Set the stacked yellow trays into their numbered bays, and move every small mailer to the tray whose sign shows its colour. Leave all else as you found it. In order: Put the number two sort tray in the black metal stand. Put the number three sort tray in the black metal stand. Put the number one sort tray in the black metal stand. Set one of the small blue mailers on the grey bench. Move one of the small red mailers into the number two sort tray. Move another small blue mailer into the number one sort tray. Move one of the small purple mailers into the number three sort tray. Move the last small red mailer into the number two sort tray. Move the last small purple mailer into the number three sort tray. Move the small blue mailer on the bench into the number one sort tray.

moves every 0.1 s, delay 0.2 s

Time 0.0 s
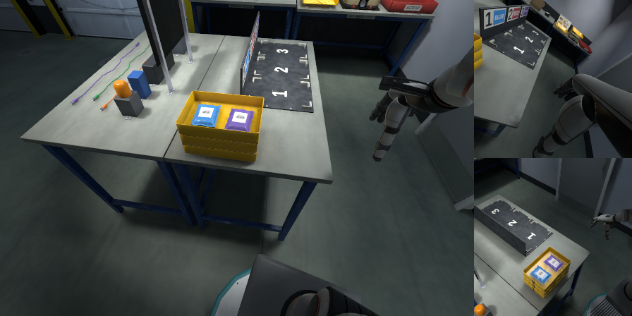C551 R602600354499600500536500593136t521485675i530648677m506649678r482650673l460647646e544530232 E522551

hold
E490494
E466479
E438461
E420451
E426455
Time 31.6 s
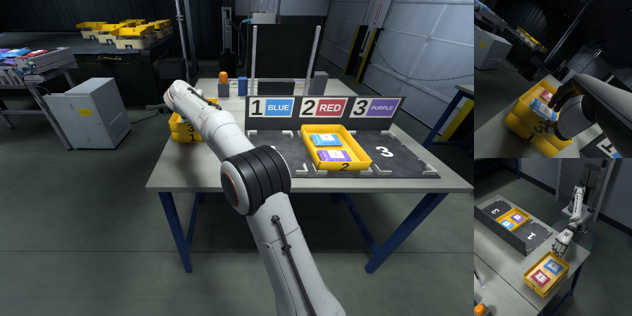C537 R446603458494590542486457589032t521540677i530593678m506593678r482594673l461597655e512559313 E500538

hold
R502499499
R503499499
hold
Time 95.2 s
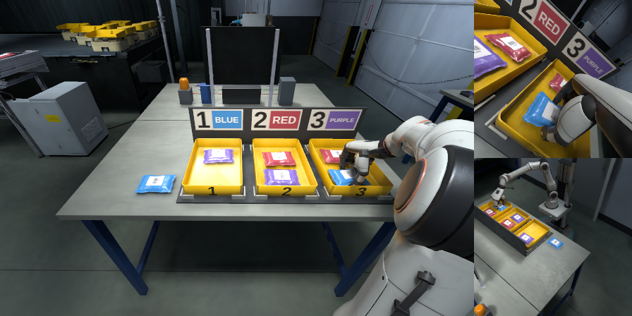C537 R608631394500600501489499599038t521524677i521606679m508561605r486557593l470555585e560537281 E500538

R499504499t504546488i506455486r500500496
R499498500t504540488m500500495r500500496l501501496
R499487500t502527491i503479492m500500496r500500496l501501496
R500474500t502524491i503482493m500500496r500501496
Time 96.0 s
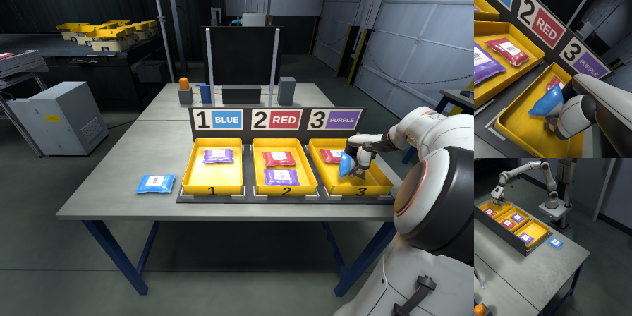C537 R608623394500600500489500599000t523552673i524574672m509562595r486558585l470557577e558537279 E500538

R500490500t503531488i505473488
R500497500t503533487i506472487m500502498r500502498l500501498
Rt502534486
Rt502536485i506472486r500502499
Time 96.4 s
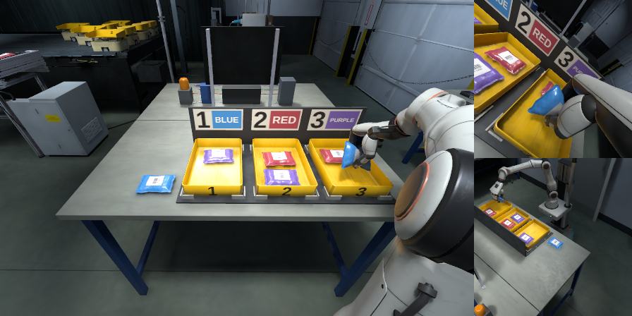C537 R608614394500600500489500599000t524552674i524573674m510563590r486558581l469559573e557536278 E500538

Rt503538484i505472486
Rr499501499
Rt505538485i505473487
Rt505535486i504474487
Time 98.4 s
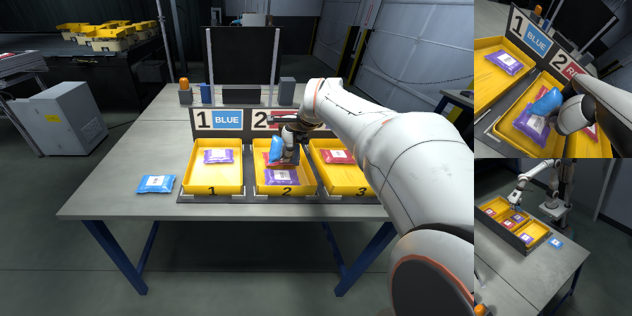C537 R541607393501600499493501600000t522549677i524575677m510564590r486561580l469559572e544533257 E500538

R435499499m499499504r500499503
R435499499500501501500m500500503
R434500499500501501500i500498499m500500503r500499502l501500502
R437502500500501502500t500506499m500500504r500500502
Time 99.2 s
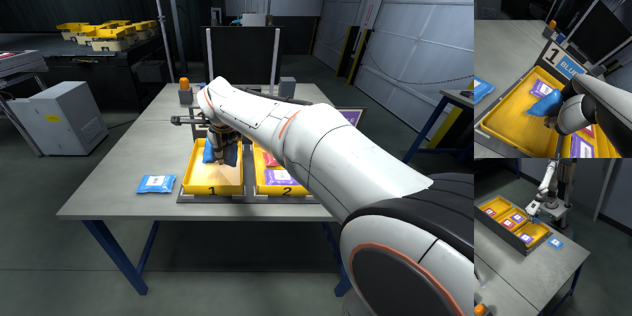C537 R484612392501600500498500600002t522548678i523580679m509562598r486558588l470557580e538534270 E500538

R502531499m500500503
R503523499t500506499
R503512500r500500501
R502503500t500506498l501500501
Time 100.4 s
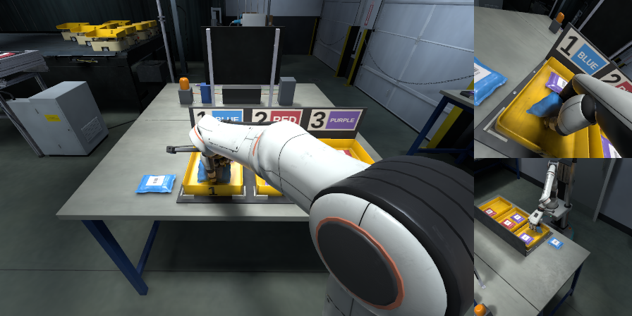C537 R480630392500600500498500600002t521548678i522580680m509562602r486557591l470555583e536534273 E500538

R501500500
hold
hold
R501499499
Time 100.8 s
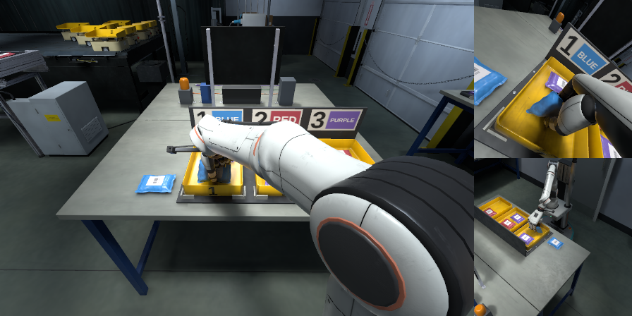C537 R481630392500600500498500600002t521548678i523580679m509562602r486557591l470555583e536534273 E500538

hold
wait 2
Rt500506499
Rt500498500i500504500m500500502r500500501
Rt500480500i498524501m500500503r500500502l500500501
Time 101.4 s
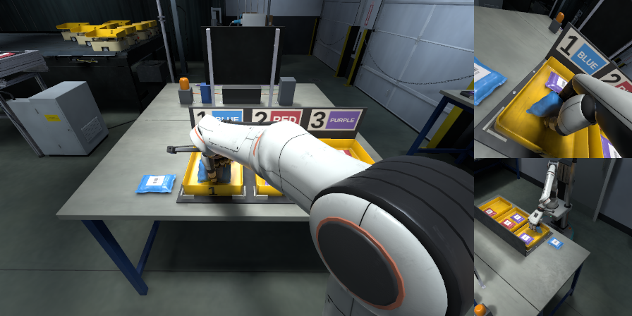C537 R481630392500600500498500600002t521548678i523580679m509562602r486557591l470555583e536534273 E500538

Rt500468499i499531499l500500502
Rt500470498i499530498m500500502
Rt500479498i500526497r500500501
R501498499t500493499i499513499
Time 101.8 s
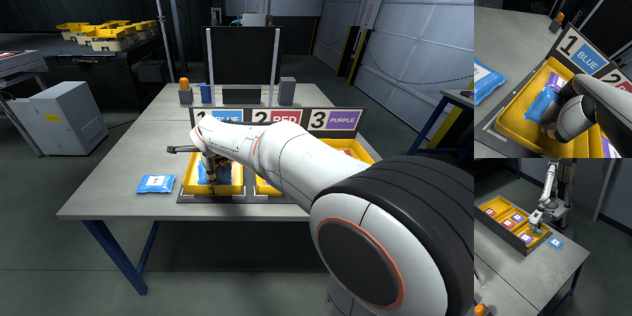C537 R481630392500600500498500600045t521519677i522609679m509562605r486557593l470555585e536534273 E500538

Ri500504500
Rt500502500
Ri500497500
hold
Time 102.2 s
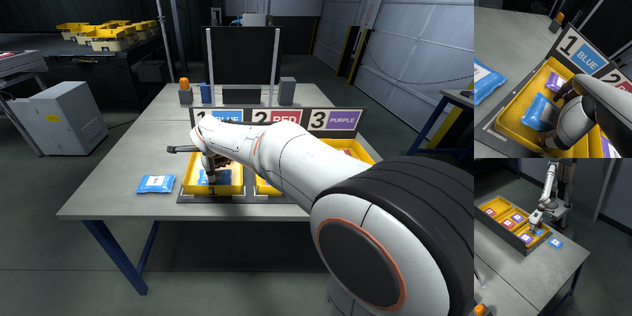C537 R481630392500600500498500600059t521512676i521622678m509562605r486557594l470555585e536534273 E500538

Ri500499500
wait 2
R501498500
R501487500
R503474499
R513462499500501500500
R526459499
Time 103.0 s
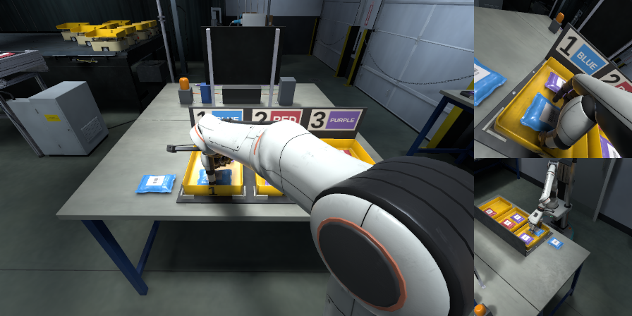C537 R481628392500600500498500600057t521513676i521620678m509562605r486557594l470555585e536534272 E500538

R542471500
R556487500500501500500
R561498499
R562499499500502500500
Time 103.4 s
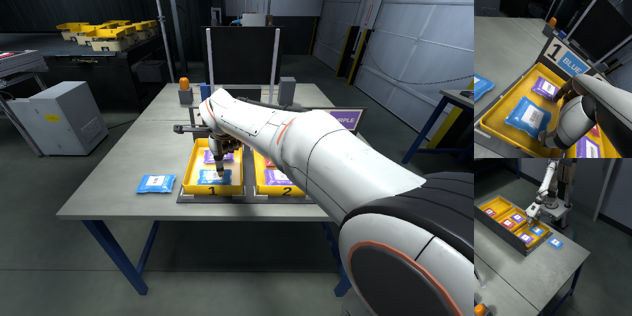C537 R491613392500600500499500600057t521513676i521620678m509562605r486557594l470555585e541533266 E500538

R563500499
R562501500
R559505500500501499500
R556511500
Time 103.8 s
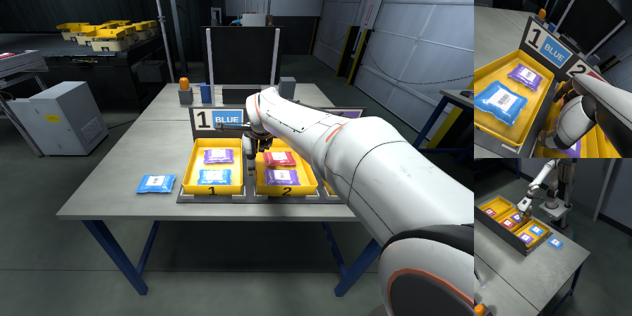C537 R517613392499600500501500600057t521513676i521620678m509562605r486557594l470555585e544533259 E500538

R544513499500501498500
R532511499
R517506499
hold
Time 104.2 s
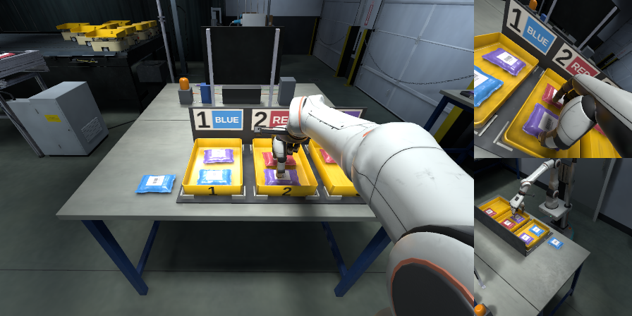C537 R540617393499600500502500600057t521513676i521620678m509562605r486557594l470555585e544533258 E500538

hold
hold
hold
hold
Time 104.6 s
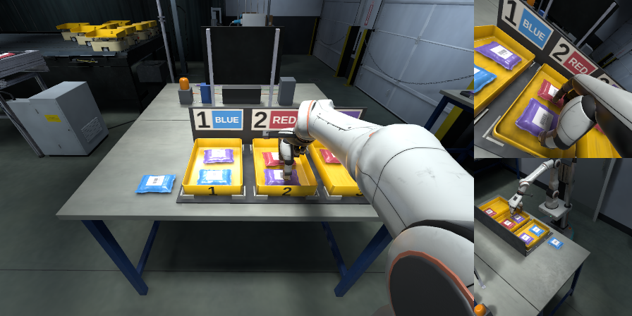C537 R545618393500600500502500600057t521513676i521620678m509562605r486557594l470555585e544533258 E500538

hold
R499500500
hold
hold
R500499499
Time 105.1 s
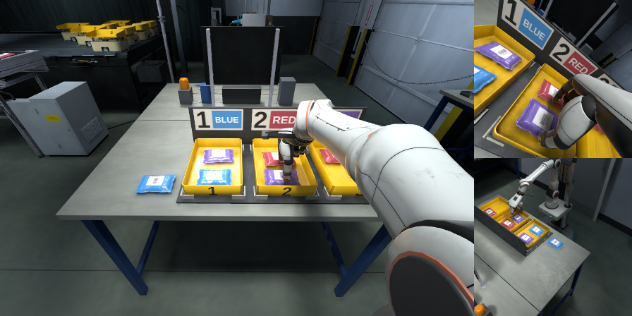C537 R544619393500600500502500600057t521513676i521620678m509562605r486557594l470555585e544533258 E500538

hold
R499503499t500495500i500505500
R498512499500498501500t500494500i500506500
R498520499500497501500
R500523500500497500500
R500522500
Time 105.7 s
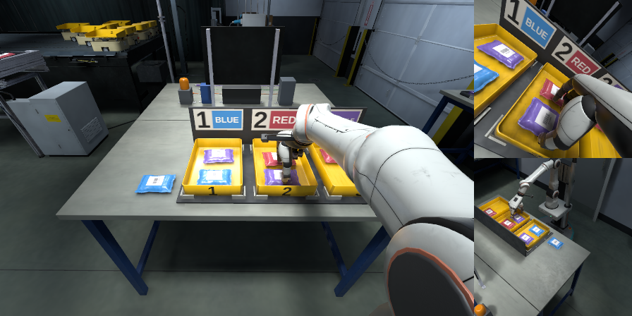C537 R544622393500600500500500600064t521508676i521625678m509562605r486557594l470555585e544533259 E500538

R500519499
R500513499
hold
R500502499
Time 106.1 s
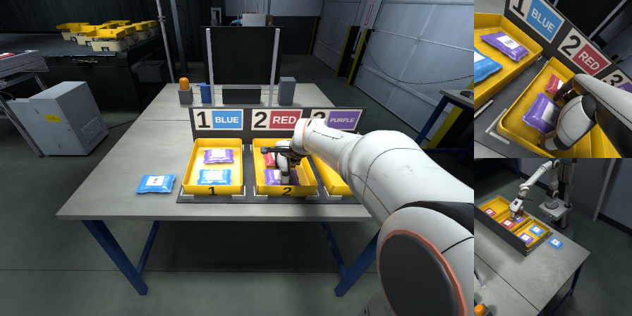C537 R543631393500600500498500600065t521507676i521626678m509562605r486557594l470555585e544533262 E500538

Ri500501500
Rt501500501
Rt501507500i500495500
Rt501513500i500489500
Rt501512500i500488500
R501502499t500512500i500488500
Rt500511500i500488500
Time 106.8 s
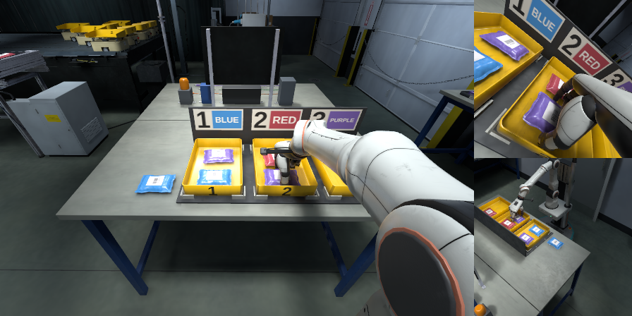C537 R543632393500600500498500600060t521511676i521623678m509562605r486557594l470555585e544533263 E500538

Rt500511500i500488500
Rt500510500i501488500
Rt500510500i501487500
Rt500511500i501487500
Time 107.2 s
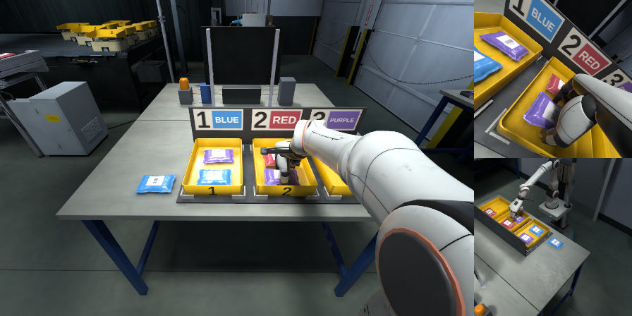C537 R543631393500600500498500600046t521520677i521611678m509562605r486557594l470555585e544533263 E500538

Rt500511500i500486500
Rt501515498i502484497m500500498r500500498l500500498
Rt502532493i504467491m500500495r500500496l501500496
Rt504547486i507454483r500500496
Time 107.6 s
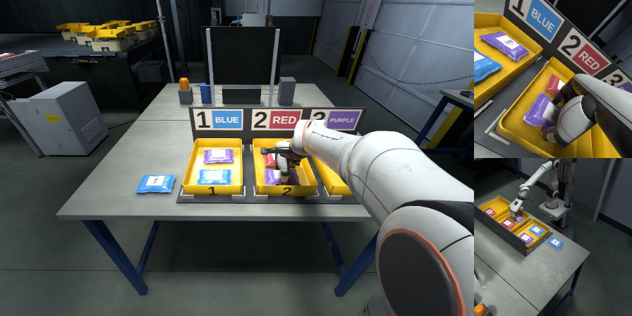C537 R543631393500600500498500600038t521524677i521604679m509562605r486557594l470555585e544533262 E500538

Rt504543487i506463486m500500495r500500496l501501496
R500496500t503529490i504478491m500500496r500500496l501501496
R500485499i503482493m500500496r500500496
R500475499t503524491i503480492m500500496r500501496l501501497
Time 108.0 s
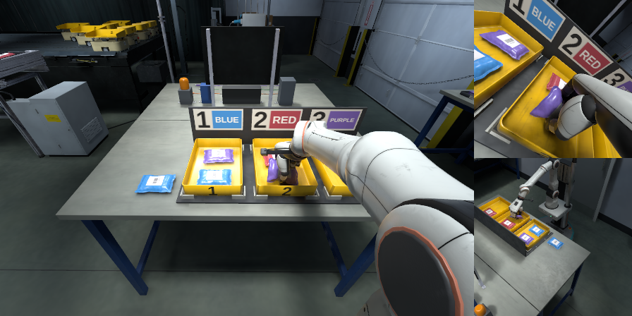C537 R543632393500600500498500600000t523551672i525573671m509562599r486557589l470556581e544533263 E500538

R501467500t503527490i504477490m500500496r500501496l500501497
R501465500t504529489i505476489m500500496r500501496l500501497
R501468500t504530488i505474488m500501496r499501496l500501497
R500478499t503532487i504473487
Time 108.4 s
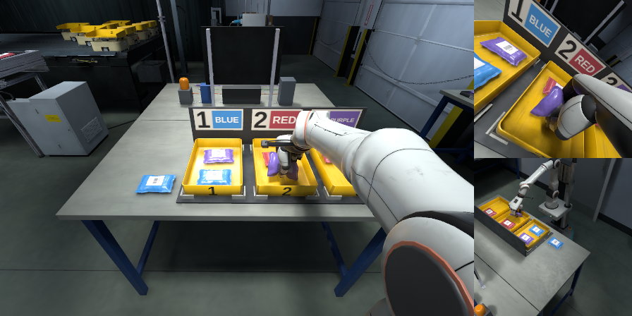C537 R543623393500600500498500600000t522551673i525573673m510562594r486558585l470557576e544533260 E500538

R500489500i505472487m500501498r499502498l500501498
R500497500t504534486r500502498
Rt504535486i505471486l500501499
Ri505471485r500502499
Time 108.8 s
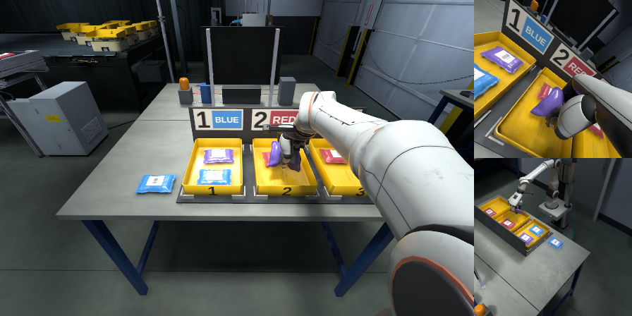C537 R543613393500600500498500600000t522551674i525573674m510564590r486559581l470558573e544533258 E500538

Rt504536486i505470485
hold
Rt504535486i505471486
Rt504533487i505472487
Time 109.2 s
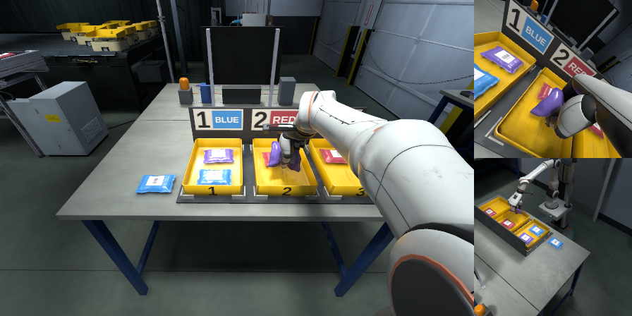C537 R543613393500600500498500600000t522551675i524573675m510564589r486561579l469559572e544533258 E500538

Rt504531488i505474488
R501499499t503529490i503478490
R510494499t503525492i503482493
R522488499t503522493i503485494
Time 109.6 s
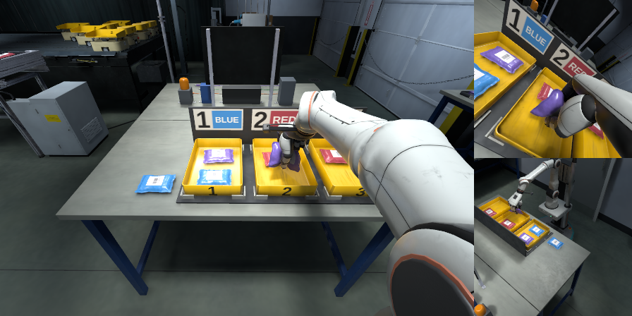C537 R543613393500600500498500600000t521549676i525571676m510564589r486561579l469559572e544533258 E500538

R539485499t502519494i500487495
R552486499t502515496i499491497
R561489500t502512497i499494498
R562495499499501500500t501510498i500495499
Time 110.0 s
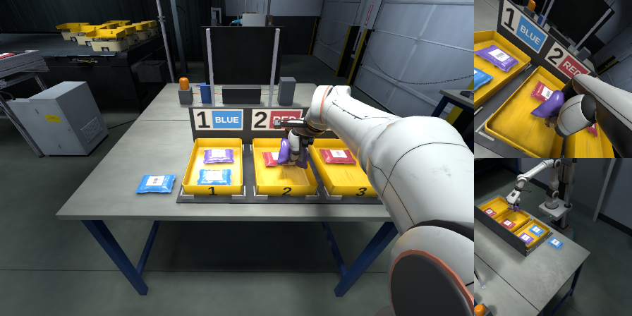C537 R552610393500600500498500600000t521550676i526572676m510564589r486561579l469559572e544533258 E500538

R562499499t501508498i500497499
R563500499t500506498i500498499
R564501498t500506499m499499503r500499502l501499502
R561502498t500506499i500499500m499499505r500498504l501498503
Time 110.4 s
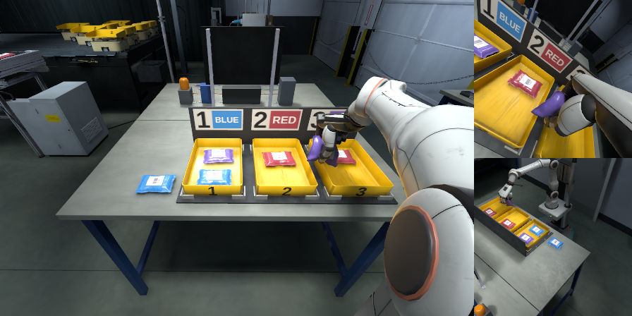C537 R579607393499600500499500600000t521549677i524574678m510564589r486561579l469559572e546533265 E500538

R551516499t500506499m500499506r500498505l501498504
R535535499t500506499i500499500m500499506r500499505l501499504
R519544499m500499506r500499504l501499504
R507540499m500499505r500499504l501499504
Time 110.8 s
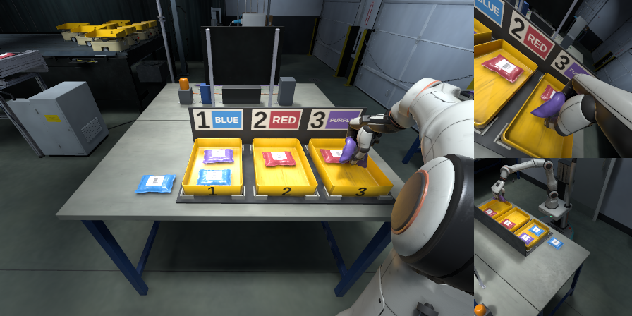C537 R606612394498600500498500600002t521547678i523577679m509563594r486559584l469557576e556536277 E500538

R499530499m500500505r500499503
R497523499t500506498r500499503l500500502
R498513499m500500504l500500502
Rr500500502
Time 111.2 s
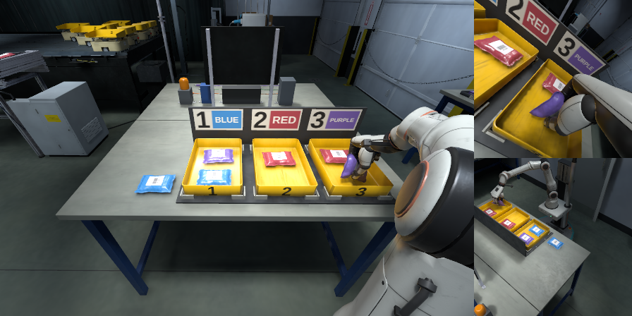C537 R610627393499600499499501600002t521547678i523578679m509562598r486558588l470556580e558537279 E500538

hold
Rt500506499
Rm500500502l500500501
R499500500
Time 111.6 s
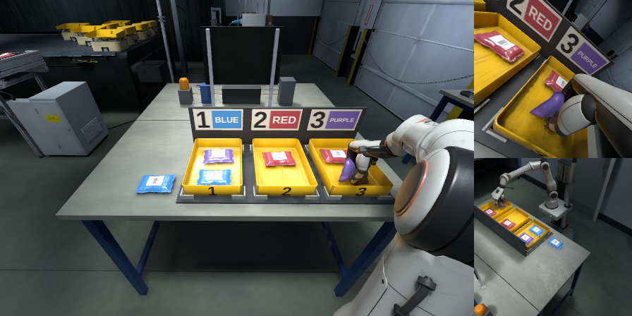C537 R610630393499600500499500600002t521546678i523578679m509561601r486558591l470556582e559537279 E500538

hold
Rm499500502r500500501
Ri500496499
Rt500499499i499504500m500501503
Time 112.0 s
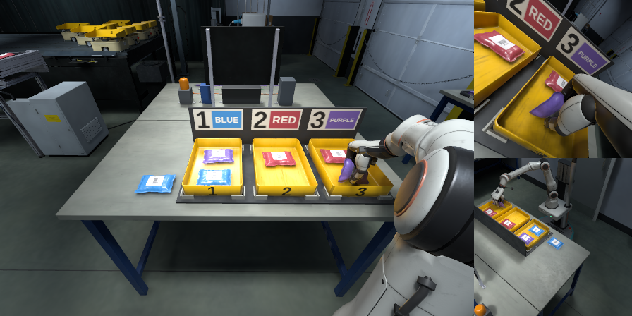C537 R610630394499600500499500600003t521546678i523578679m509561601r486558591l469556583e559537280 E500538

Rt500483500i498523502r500499501l501499501
R500498499t500470499i498536500m500500504r500499502l501499502
Rt501471498i500529498
Rt500479498i500527496
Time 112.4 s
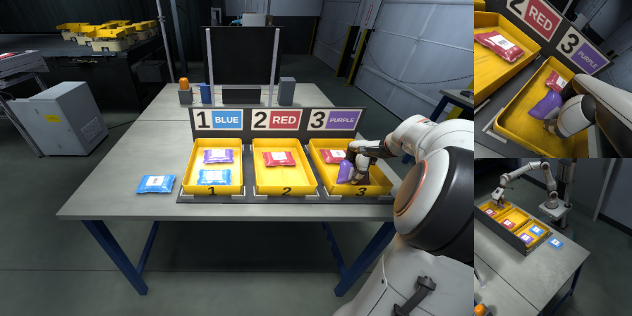C537 R610630394499600500499500600029t521530678i521599681m509562604r486557593l470555584e559537280 E500538

Rt500492499i500511498
Rt500499500i500505500
Ri500498501
hold
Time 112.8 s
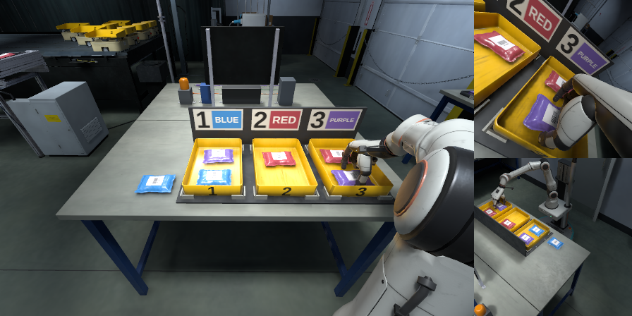C537 R610630394499600500499500600060t521511676i521623677m509561605r486557594l470555585e559537280 E500538

Rt500501500i500498500
Ri500499500
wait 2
R499499499
R499490499
R499478500
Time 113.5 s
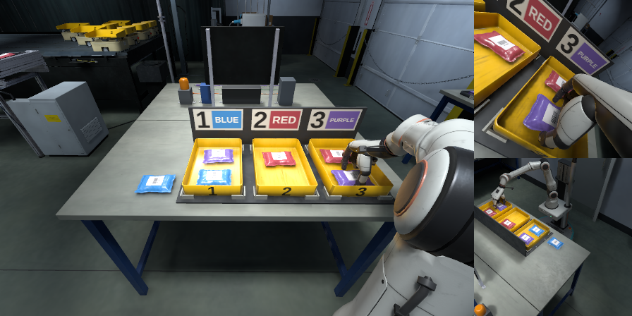C537 R610630394499600500499500600057t521513676i521620678m509561605r486557594l470555585e559537280 E500538

R500465505500501499500
R500458513500502500500
R499469529500502500500
R500486544500503500500
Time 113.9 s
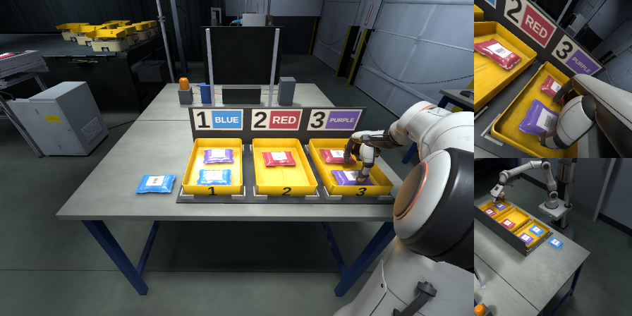C537 R610617396500600500500500600057t521513676i521620678m509561605r486557594l470555585e557536279 E500538

R499503550500503500500
R500510549501503499500
R500512539
R499510527
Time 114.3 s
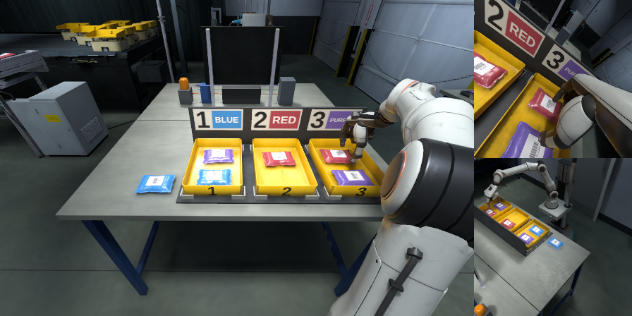C537 R609615414500600499504501600057t521513676i521620678m509561606r486557594l470555585e562540289 E500538

R500506515
hold
hold
hold
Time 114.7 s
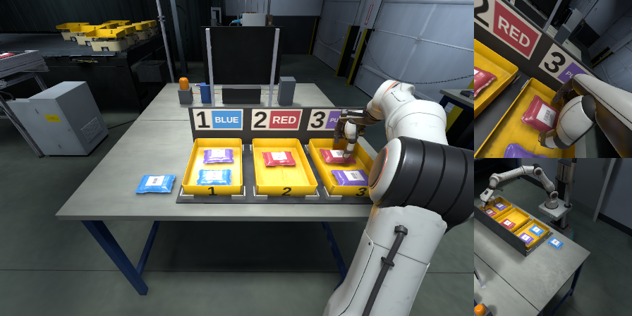C537 R609619424500600499505501600057t521513676i521620678m509561606r486557594l470555585e565546299 E500538

R500508499501497500500t500498500i500502500
R501516500501495500500t500494500i500506500
R502522500500496501500
R501523499500498501500
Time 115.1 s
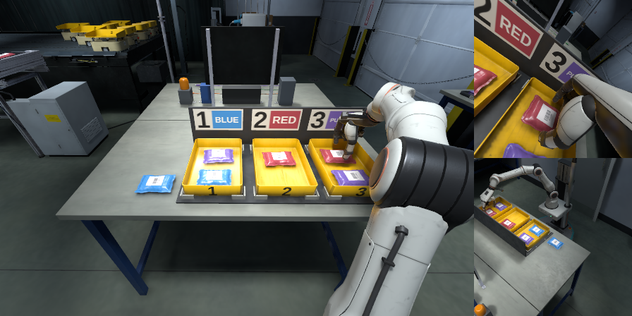C537 R609621424500600500502500600058t521512676i521621678m509561606r486557594l470555585e565546299 E500538

R500522499
R500517499
R499509499
hold
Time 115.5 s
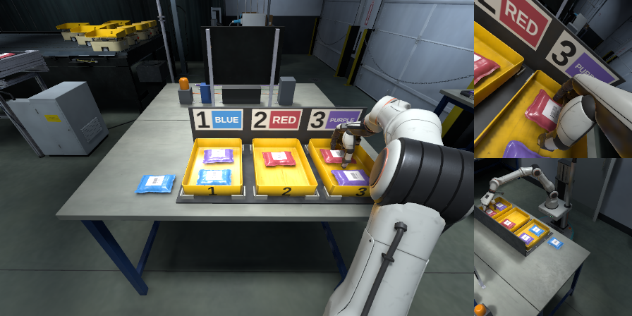C537 R610630425500600500499500600066t521507676i521626678m509561606r486557594l470555585e567548301 E500538

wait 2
Rt500507500i500495500
Rt500513500i500489500
Rt500514500i500488500
Rt500513500i500488500
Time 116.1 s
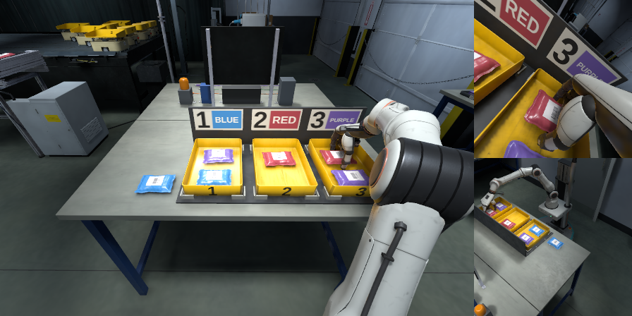C537 R610632425500600500499500600064t521508676i521625678m509561606r486557594l470555585e567548302 E500538

Rt500511500i500488500
Rt500511500i500488500
Rt500510500i500488500
Rt501510500i501487500
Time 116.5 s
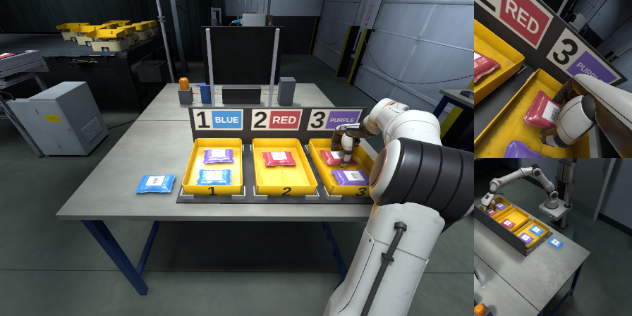C537 R610631425500600500499500600047t521519677i521613678m509561606r486557594l470555585e567548302 E500538

Rt501511500i501487500
Rt501511500i501486500
Rt501509499i501489498m500501499r500500499l500500499
Rt502526495i503472493m500500496r500501497l500501497
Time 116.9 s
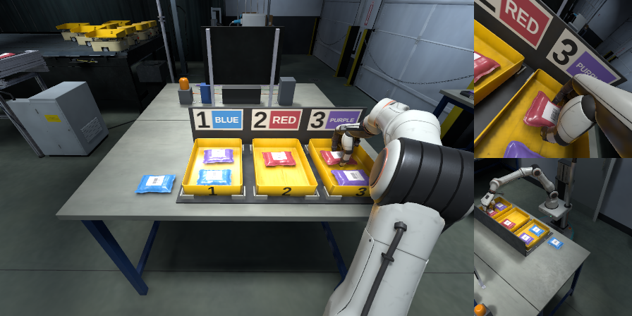C537 R610631425500600501499499600037t521525677i521605679m509561605r486557594l470555585e567548302 E500538

Rt503541489i506458486m500500495r500500496l501500496
Rt504544487i506459485m500500495r500500496l501501496
R499496500t503533489i504473490m500500496r499500496l501501496
R500485499t502525491m500500496r499500496l501501496
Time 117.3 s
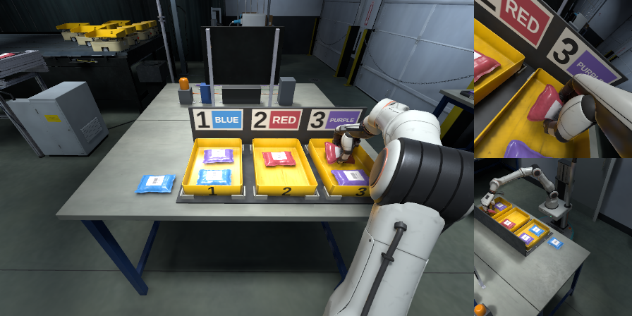C537 R610632424500600500499500600000t523548673i525575671m509561600r486557591l470555582e567548302 E500538

R500474499i503481493m500500496r500501496
R500465499t503528489i504479491m500500496r500501496l500501497
R499463499t503529489i504477490m500500496r500501496l500501497
R499469499t503531488i505475489m500501496r500501496l500501497
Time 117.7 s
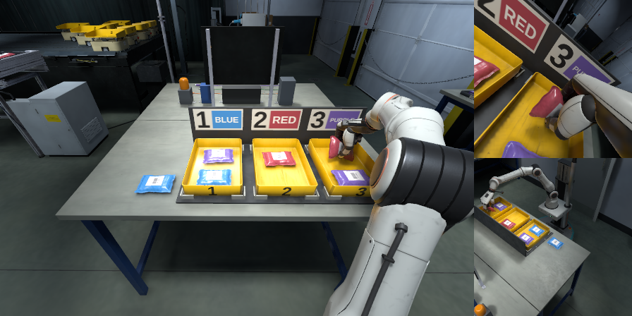C537 R610625424500600500499500600000t523551673i524573672m509562595r486557586l470557577e567547301 E500538

R500479499t503533487i505474488l500501497
R500490499t503533486i504472486m500501497r499502498
Rt504534486i506471486r499502498l500501498
Ri506470485m500501499l500501499
